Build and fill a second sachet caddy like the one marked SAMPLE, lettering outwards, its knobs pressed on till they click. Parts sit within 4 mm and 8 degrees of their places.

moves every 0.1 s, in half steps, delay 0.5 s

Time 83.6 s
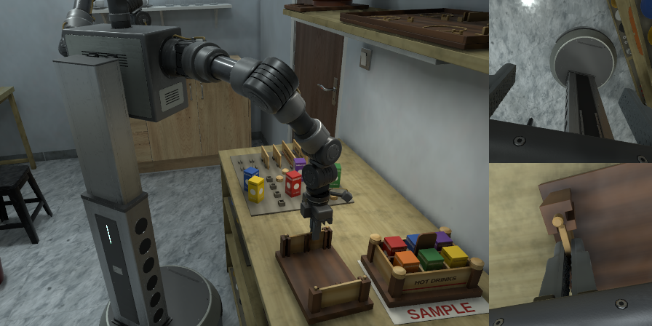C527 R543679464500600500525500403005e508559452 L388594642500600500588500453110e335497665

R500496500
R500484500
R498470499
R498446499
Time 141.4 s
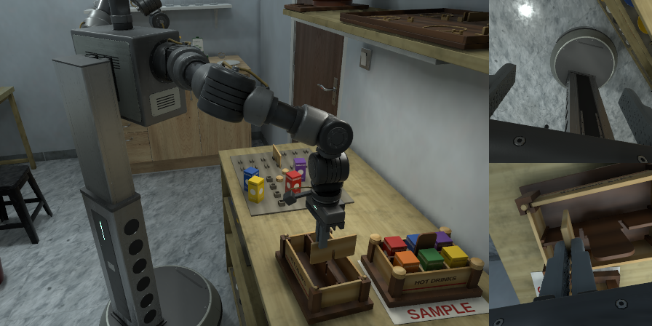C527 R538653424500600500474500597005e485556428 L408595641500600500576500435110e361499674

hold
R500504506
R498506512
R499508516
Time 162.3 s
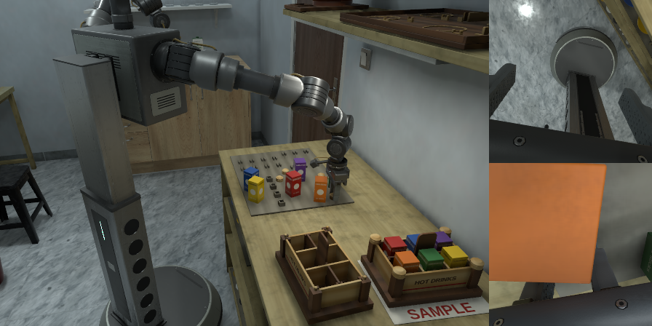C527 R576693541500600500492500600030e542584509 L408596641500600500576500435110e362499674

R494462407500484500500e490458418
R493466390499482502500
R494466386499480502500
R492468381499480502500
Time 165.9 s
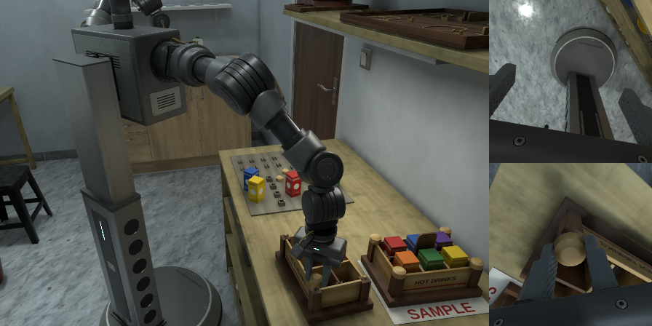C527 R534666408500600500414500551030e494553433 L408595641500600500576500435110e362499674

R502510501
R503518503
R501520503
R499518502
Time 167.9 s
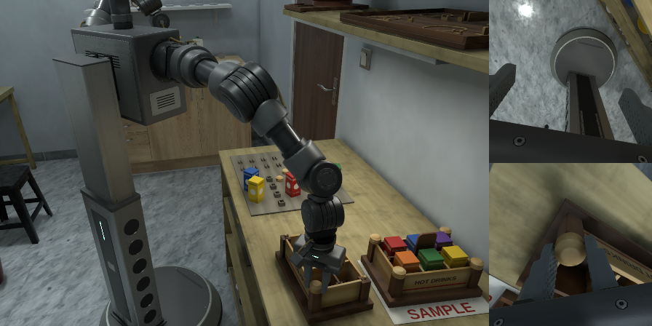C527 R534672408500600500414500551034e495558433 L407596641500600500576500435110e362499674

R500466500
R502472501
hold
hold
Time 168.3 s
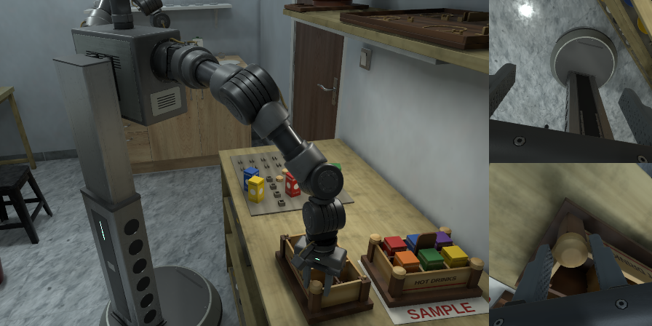C527 R534673408500600500414500551040e496558434 L408595641500600500576500435110e362499674

hold
R500500500500500500460
hold
hold
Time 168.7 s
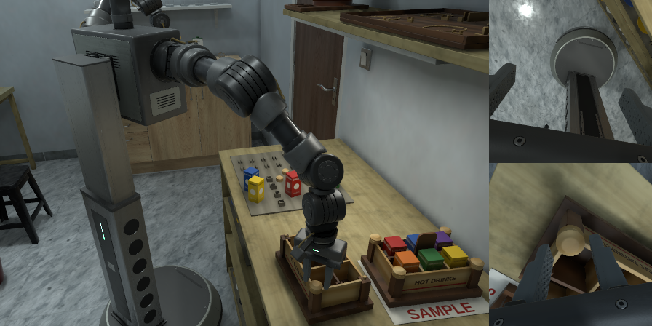C527 R534667408500600500414500551040e494553433 L408595641500600500576500435110e362499674

hold
hold
hold
R500502500
R498506499
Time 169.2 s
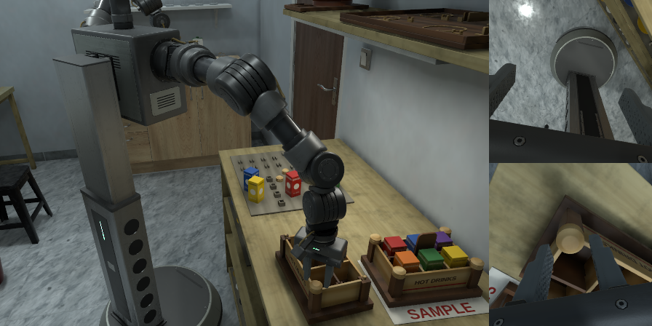C527 R534667408500600500414500551033e494553433 L408595641500600500576500435110e362499674

R498512499
R500516500
R502516501
R501522503
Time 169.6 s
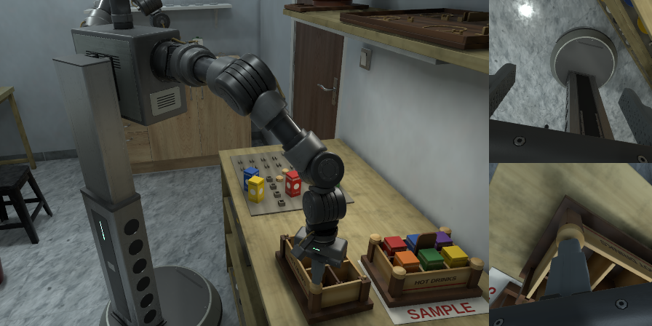C527 R534667408500600500414500551000e494553433 L408595641500600500576500435110e362499674

R502528501
R502532501
R502534501
hold
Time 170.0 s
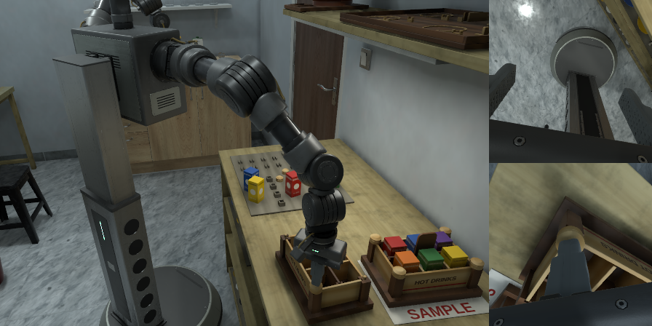C527 R534668408500600500414500551000e494554433 L408595641500600500576500435110e362499674

hold
hold
R502522501
R502508501
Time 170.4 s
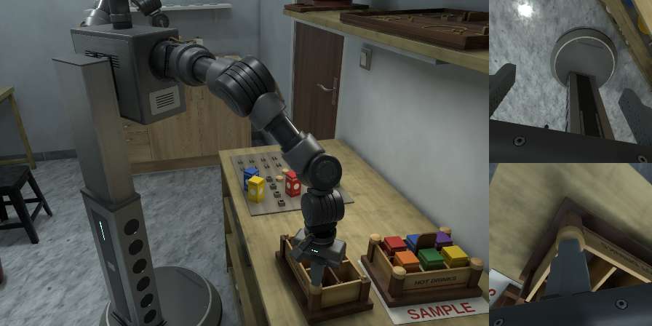C527 R534668408501600499414501551000e495555433 L407596642500600500576500435110e362499674

R502482501
R501456503
R499442510500498500500
R492448523500494500540
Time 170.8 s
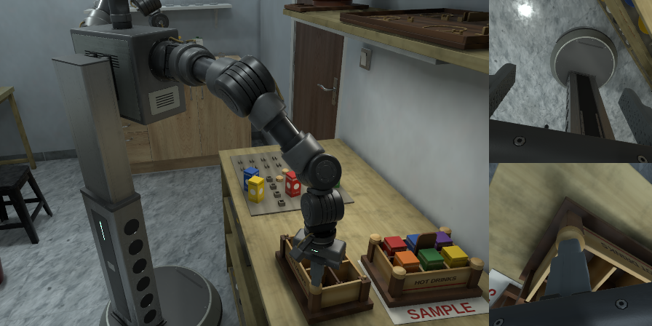C527 R534668408501600499414501551000e495555433 L407596642500600499576500435110e362499674

R489476545500488500540e481478494
R489502562500482500540e483488494
R489526581500478500528e492496497
R487534593500474500500
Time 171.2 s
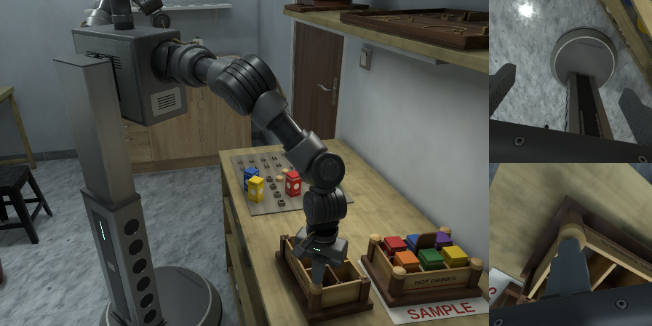C527 R534665408500600500414500551000e493551433 L408595640500600500576500435110e362499674

R483534604502472501500
R481532605502470501500
R481528593500474500500
R487524576500480500500
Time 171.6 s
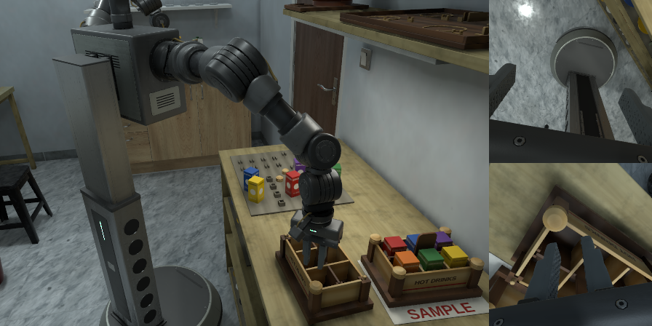C527 R532659415500600500411500545031e490545432 L407596641500600500576500435110e362499674

R491518550500486500500
R496512530
R498504512500496500500
R498500506
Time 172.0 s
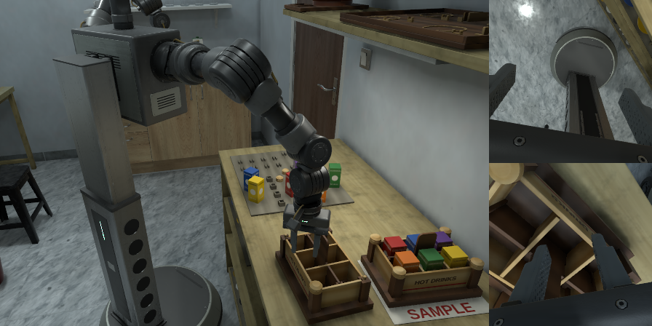C527 R529665434500600500404500528044e492546433 L408595641500600500576500435110e362499674

hold
hold
hold
R504500501 B500500499
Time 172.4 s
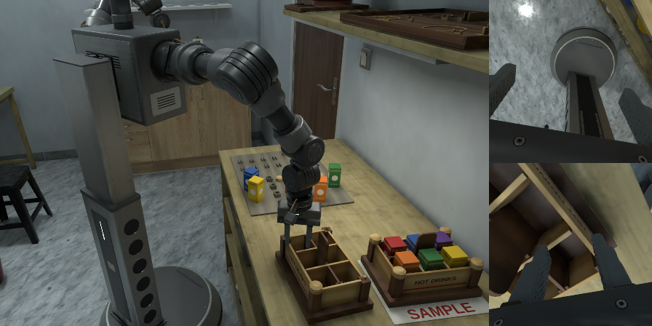C527 R527669445500600500402500517044e495547434 L408595641500600500576500435110e362499674

R504500506500498500500 L503500499e501476479 B500500495
R507500511 L507500498500502500500e506482483 B500500490
R507500511500498500500 L511500498500504500500e511496493 B500500485
R512500515500496500500 L514500496500504500500e514510507 B500500482
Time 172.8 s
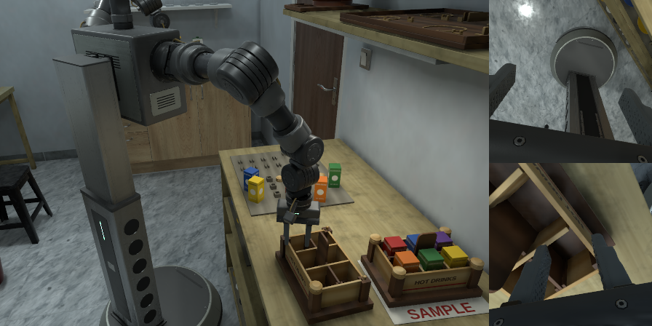C527 R527669446500600500401500517044e495547434 L408595641500600500576500435110e362499674

R516500520 L513500498500504500500e515508505 B500500480
R522500529500494500500 L509500499e511506504 B500500480
R523500531500494500500 L504500499e506506502 B500500481
R523500531500492500500 B500500484
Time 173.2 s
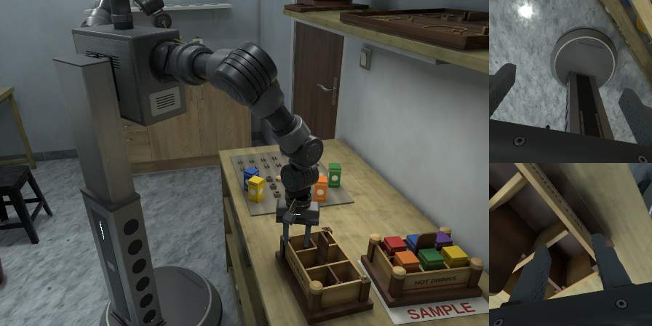C527 R526669445500600500402500518044e494548433 L410596640500600500575500433110e364496672

R523500531500494500500 L495500502 B500500488
R520500528500494500500 L490500503500498500500 B500500493
R519500525500494500500 L485500506500496500500
R516500522 L485500506500496500500
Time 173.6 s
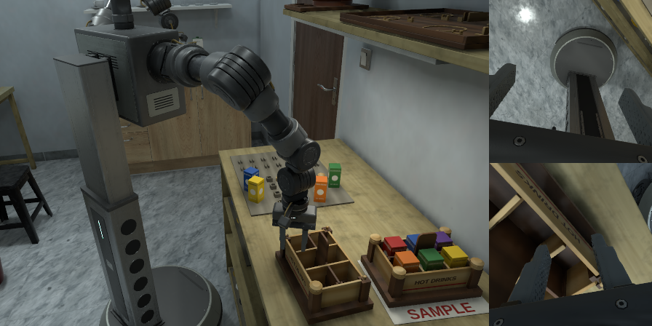C527 R524669441500600500402500520044e491548429 L418595638500600500569500428110e373498674

R511498517500498500500 L488500504500496500500e486486491
R509498511500498500500 L492500504e494504504
hold
R502502501
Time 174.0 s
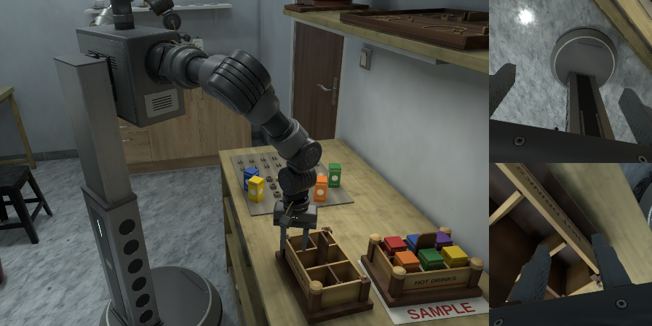C527 R525669443500600500402500519044e491550427 L420595637500600500567500426110e377499675

hold
hold
hold
hold
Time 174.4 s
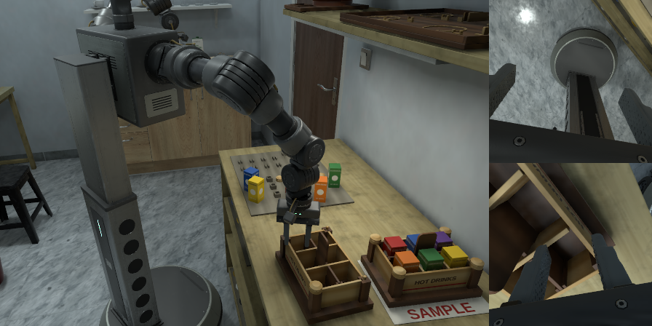C527 R527669446500600500401500517044e493551428 L418595638500600500569500428110e375498675

R500498500 L500504500
Re491506497 L500514500e500514500
Re486514493 L499524502e498524499
Re482520492 L499530502e496532499
Re482518492 L500530500e498532499
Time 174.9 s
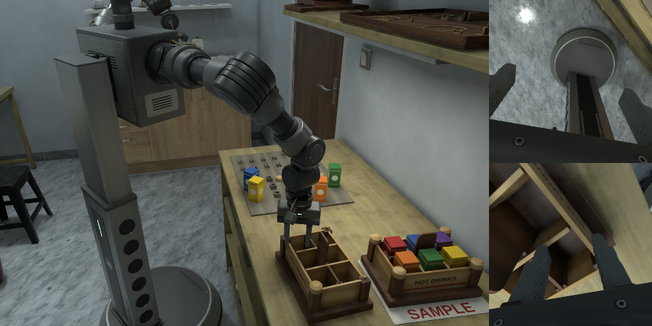C527 R527669446500600500401500517044e493551428 L418595638500600500569500428110e375499676

R498500499e485516495 L498530499e500530500
R500502500e491514497 L500522500e500522500
L500512500
hold
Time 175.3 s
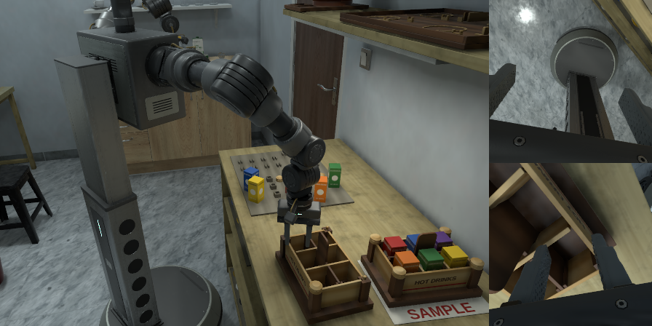C527 R527669446500600500401500517044e492552428 L418599639500600500569500428110e375501676

hold
hold
R500494513500496500500
R500490530500492500500
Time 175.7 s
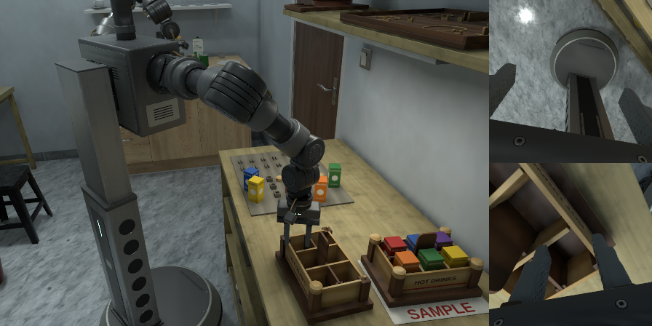C527 R527669446500600500401500517044e489555426 L418604638500600500569500428110e375507676

R499486559500484500500
R499488582500478500500
R501492602500472500500
R503498615500468500500
R503500621500466500500
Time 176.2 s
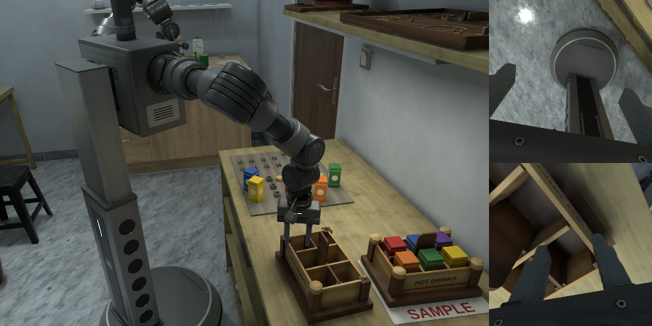C527 R527669447500600500401500515044e489556426 L418604638500600500569500428110e375507676

R500502623500464500500
R501500621500466500500
R499500620499466502500
R500500623499466502500
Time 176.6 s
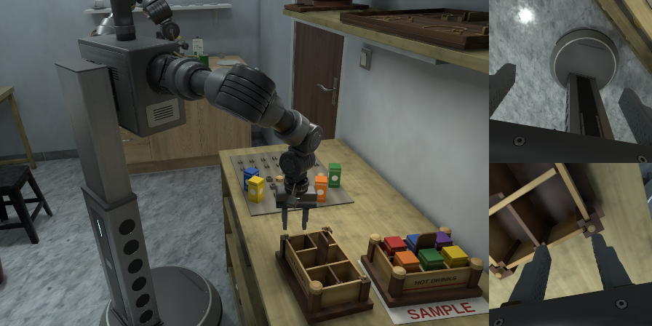C527 R527667463500600500400500500044e494557429 L418604638500600500569500428110e375507676

R501500621500466500500
R502500623502466501500
R502500619500466500500
R500500618500466500500e567536607
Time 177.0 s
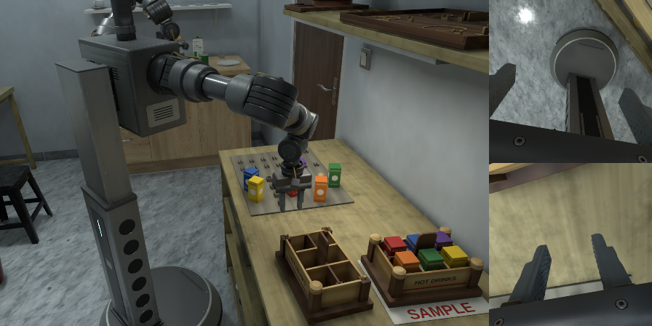C527 R527667487500600500403500477044e507564437 L418604638500600500569500428110e375507676

R499500620500466500500e564520615
R500500623500466500500e562500629
R500500623500466500500e554488633
R501500621500466500500e545474634
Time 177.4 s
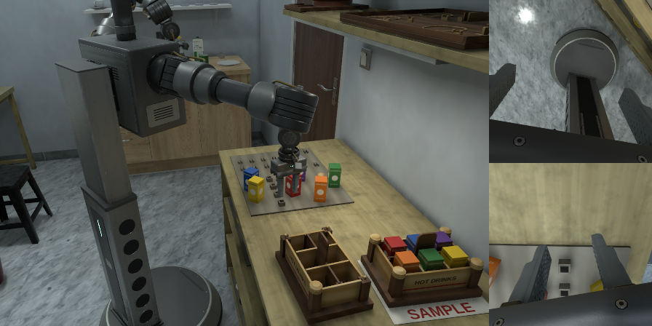C527 R527667510500600500411500455044e522574453 L418604638500600500569500428110e375507676

R500504618500466500500e534472634
R501518614500468500500e523484630
R502534613500468500500e511510622
R501546608500470500500e502526613
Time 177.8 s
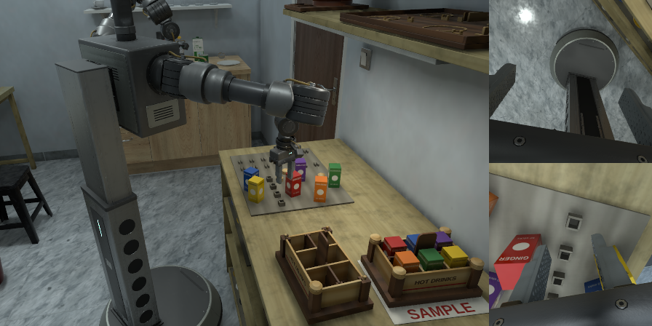C527 R527667534500600500423500436044e534578475 L418604638500600500569500428110e375508676

R501552602502472501500e494534604
R499556582503476499500e490538585
R499554559503484499500e488540559
R499544529501490498500e490538530
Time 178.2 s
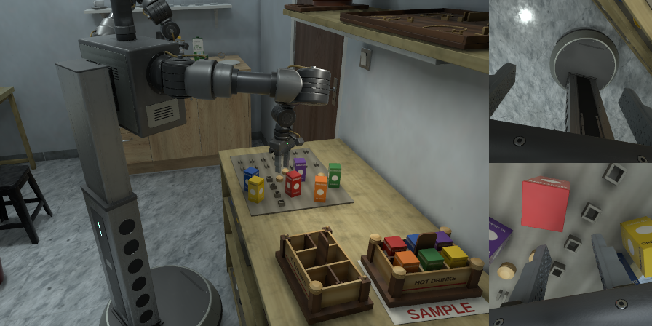C527 R527669557500600499439499420044e541574502 L418604638500600500569500428110e375507676

R501530511e494526513
R500516500
hold
R500500500
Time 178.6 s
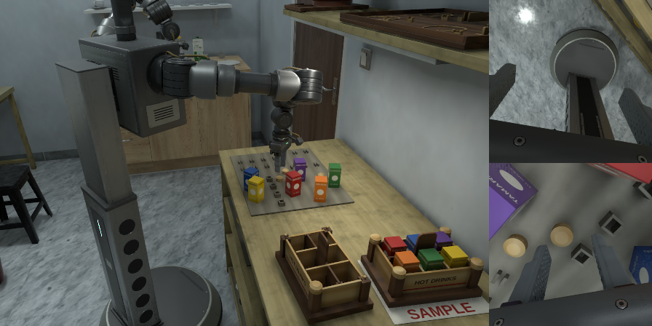C527 R527680575500600499455499411044e540580522 L418604639500600500569500428110e375508676

hold
hold
R500510500
R502522501
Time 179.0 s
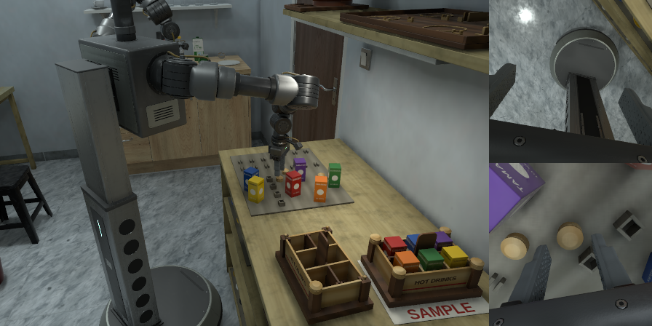C527 R527685578500600500457500410044e539585527 L418604638500600500569500428110e375508676

R500534500
R500534500
R500530500
R500518500
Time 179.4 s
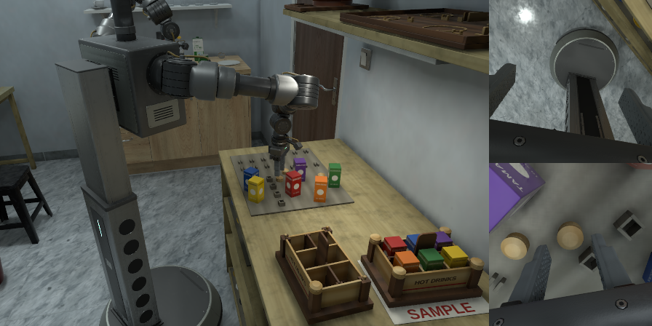C527 R527685578500600500457500410044e539585527 L418604638500600500569500428110e375508676

hold
hold
R500500500
R500500500500500500460
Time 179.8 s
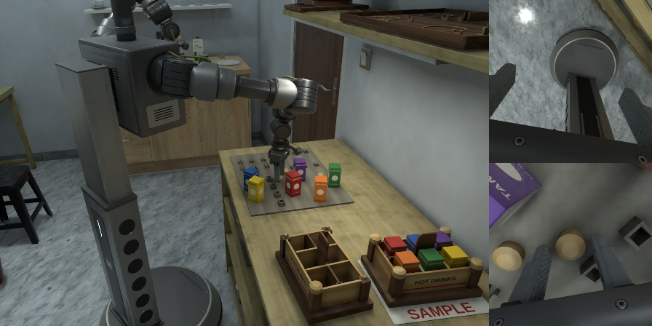C527 R527691578500600500457500410044e538589527 L418604638500600500569500428110e375508676

R500500500500500500460
R500500500500500500460
R500500500500500500460
hold
hold
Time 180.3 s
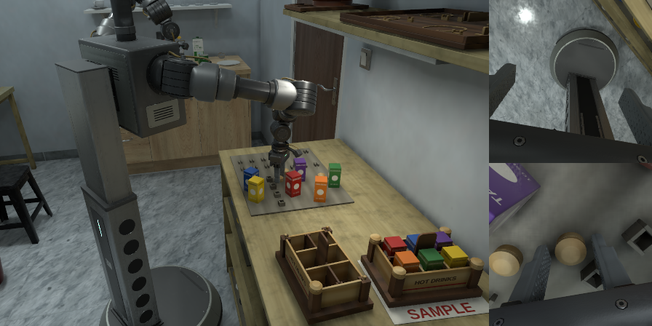C527 R527693578500600500457500410044e537590528 L418604638500600500569500428110e375508676

R500492500
R500478500
R501456490
R504434476
R510416457
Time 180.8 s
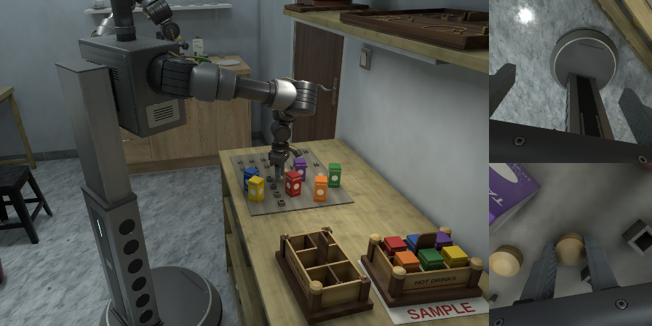C527 R527693578500600500457500410029e537590528 L418604638500600500569500428110e375508676

R514408441499502502500e516436427
R516412427e512436422
R516424421
R520446412
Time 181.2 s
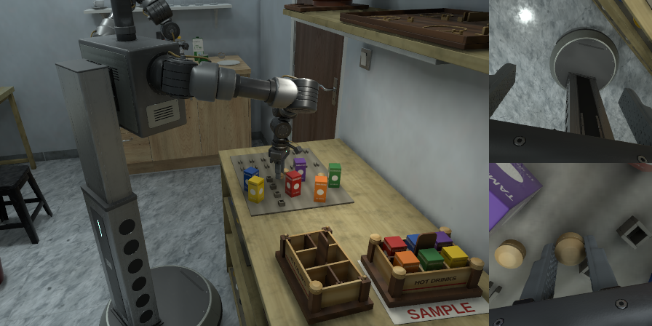C527 R527687577500600500457500410029e538588527 L418604639500600500569500428110e375508676

R522470398500502500500
R527486384
R526496380500504500500
R526496380
